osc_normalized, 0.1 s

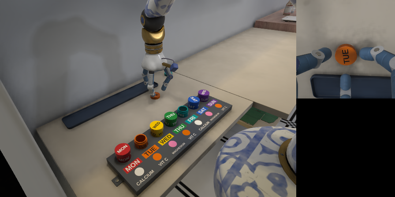R 559 -71 37, 0 -1 -100, 51 86 0, 47, tips 0 -32 146, 28 16 146, -27 16 147. Base. Camera 132 347 395, 62 -55 -56, -69 -72 -5

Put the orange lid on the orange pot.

[-0.002, 0.000, -0.038, 0.000, 0.000, 0.000, 0.35, 0.000, 0.007, 0.003, 0.000, 0.000, 0.000, 0.009, -0.006, 0.000, 0.000, 0.000, 0.000]
